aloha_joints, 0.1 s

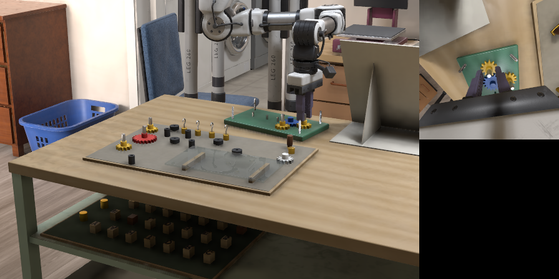R joints -97 94 86 101 86 93 103, 591 375 53, 0 1 -100, 96 -28 0, 28. Torso joints 607. Base. Camera 2374 796 604, -88 -34 -32, -36 93 -1
[-1.698, 1.641, 1.505, 1.756, 1.498, 1.619, 1.795, 0.25, 0.607, 0.000, 0.000, 0.000]

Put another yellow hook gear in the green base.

[-1.677, 1.688, 1.454, 1.767, 1.441, 1.658, 1.754, 0.25, 0.607, 0.000, 0.000, 0.000]
